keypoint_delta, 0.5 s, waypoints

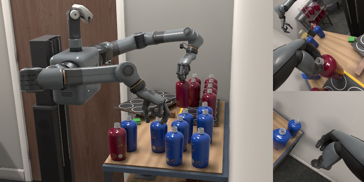R 57 527 1338, 0 100 0, 98 0 -21, 40, tips 17 18 124, 26 75 125, 6 75 124, -13 40 67. L 242 529 1964, 0 100 -2, 60 2 80, 16, tips 18 -32 122, 25 -66 124, 6 -62 123, -14 -43 57. Base. Camera 803, -1 29 96, 100 3 0

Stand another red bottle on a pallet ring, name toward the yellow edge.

R500500499t500500500i500500500m500500500r500500501 L559553593494499490506500516t503479492i499513496m500510496r500500500 B500500500
